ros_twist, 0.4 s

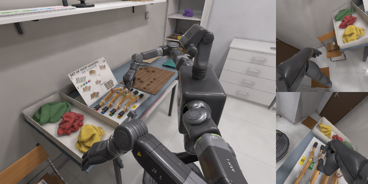R 405 -264 195, 0 -1 -100, 41 91 -1, 10, tips 18 29 107, 18 64 108, 7 43 74, -10 40 66, -21 39 59. L 355 382 294, 0 0 -100, -100 0 0, 96, tips 15 12 123, 21 -106 124, 4 -106 125, -13 -107 122, -28 -104 102. Base. Camera 186 653 806, 15 -81 -57, -98 -18 0

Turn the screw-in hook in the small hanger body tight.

right_twist: {linear: {x: 0.000, y: 0.006, z: -0.031}, angular: {x: 0.01, y: 0.01, z: 1.48}}
right_gripper: {position: 0.010}
right_thumb: {thumb_x: 0.000, thumb_y: 0.000, thumb_z: 0.000}
right_index: {index_x: 0.000, index_y: 0.000, index_z: 0.000}
right_middle: {middle_x: 0.000, middle_y: 0.000, middle_z: 0.000}
right_ring: {ring_x: 0.000, ring_y: 0.000, ring_z: 0.000}
right_little: {little_x: 0.000, little_y: 0.000, little_z: 0.000}
left_twist: {linear: {x: 0.002, y: 0.001, z: -0.001}, angular: {x: 0.00, y: 0.00, z: 0.00}}
left_gripper: {position: 0.096}
left_thumb: {thumb_x: 0.000, thumb_y: 0.000, thumb_z: 0.000}
left_index: {index_x: 0.000, index_y: 0.000, index_z: 0.000}
left_middle: {middle_x: 0.000, middle_y: 0.000, middle_z: 0.000}
left_ring: {ring_x: 0.000, ring_y: 0.000, ring_z: 0.000}
left_little: {little_x: 0.000, little_y: 0.000, little_z: 0.000}
cmd_vel: {linear: {x: 0.000, y: 0.000}, angular: {z: 0.000}}
